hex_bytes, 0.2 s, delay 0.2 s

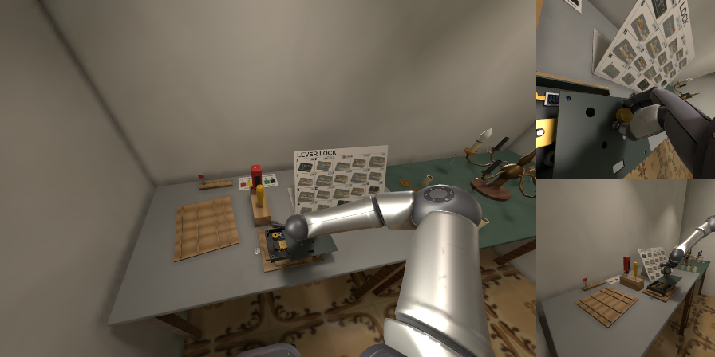R 143 601 346, 9 100 -3, 58 -3 81, 13, tips 12 27 104, 21 53 105, 5 52 105, -8 36 47. Base. Camera 1511, 0 68 73, 100 0 0

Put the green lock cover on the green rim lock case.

8607CA849800800800FFF800800800800800800800800800800800800800800800
